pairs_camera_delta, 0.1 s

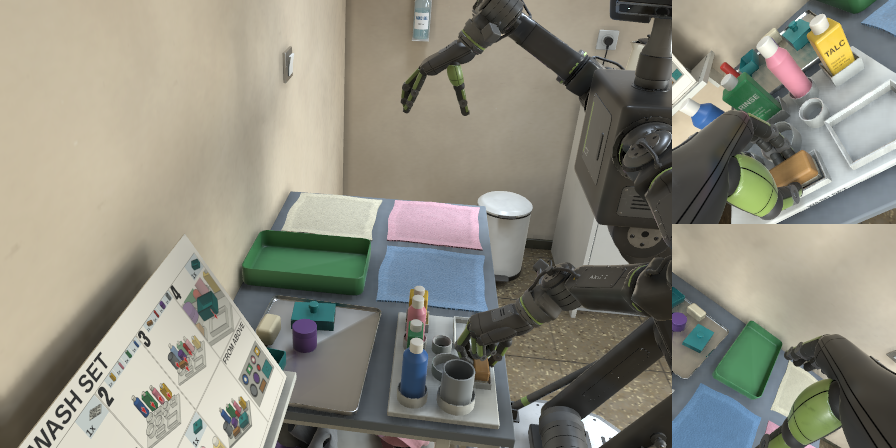R 203 -235 1248, -1 88 47, -99 -9 15, 96, tips 15 -12 123, 21 106 124, 4 106 125, -13 107 122, -28 104 102. L 273 255 1159, -9 87 48, 99 14 -6, 24, tips 15 -27 124, 24 -65 125, 6 -66 125, -10 -43 56, -22 -41 51. Base. Camera 818, 1 -88 -47

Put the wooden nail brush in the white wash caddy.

R: position x=+0 y=+0 z=+0 | L: position x=+0 y=+0 z=+0 grip=+2 thumb thumb_x=+0 thumb_y=+2 thumb_z=+0 index index_x=+0 index_y=-2 index_z=+0 middle middle_x=+0 middle_y=-2 middle_z=+0 ring ring_x=+0 ring_y=+0 ring_z=+0 little little_x=+1 little_y=+1 little_z=+1 | base forward=+0 left=+0 turn_left=+0.0
